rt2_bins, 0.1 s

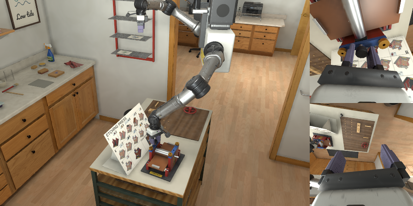R 544 -87 699, 0 0 -100, 0 -100 0, 94. L 405 546 167, 0 0 -100, 75 66 0, 34. Base. Camera 345 1841 1195, 4 -86 -50, -100 -5 1

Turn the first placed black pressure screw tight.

0 128 128 128 128 128 128 0 128 128 128 128 128 128 254 128 128 128
